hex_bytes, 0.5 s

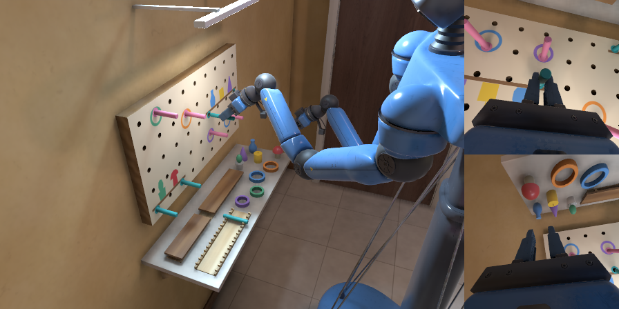R 213 771 1385, -69 65 31, -41 0 -91, 27. L -58 612 1218, -68 67 31, -42 0 -91, 14. Base. Camera 949, -2 54 84, 100 5 0

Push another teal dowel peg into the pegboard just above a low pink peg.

800800800800800800B557B37FA86B800800800FED800800800
